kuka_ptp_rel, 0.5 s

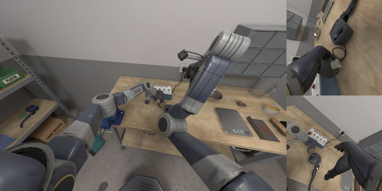R joints -29 72 26 94 -36 -117 -19, 550 -146 339, 0 0 -100, 100 0 0, 96, tips 15 -12 123, 21 106 124, 4 106 125, -13 107 122, -28 104 102. L joints 2 72 -85 27 112 -45 -88, 693 -23 27, 36 -1 -93, -3 100 -2, 15, tips 13 -24 124, 17 -63 125, 6 -45 63, -10 -43 56, -22 -42 51. Torso joints 652. Camera 127 14 637, 70 12 -70, 17 -99 0

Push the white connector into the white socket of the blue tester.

L: PTP_REL {A1 2.99, A2 -0.81, A3 -2.51, A4 6.36, A5 -3.41, A6 7.02, A7 8.94}
L: GRIP(0.1)
